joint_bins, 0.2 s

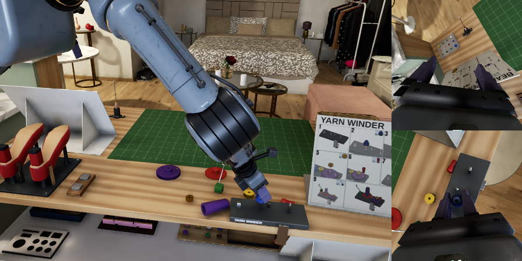R joints -22 51 -15 94 -6 -48 -90, 359 -526 77, 39 -38 -84, -69 -72 0, 28. L joints 14 22 -9 121 20 -103 144, 532 335 411, 51 24 -83, -34 -83 -45, 94. Torso joints 629. Base. Camera -446 -650 661, 83 36 -43, 41 -91 2

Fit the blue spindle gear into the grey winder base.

130 127 125 126 131 128 126 0 128 128 128 128 128 128 128 255 128 128 128 128
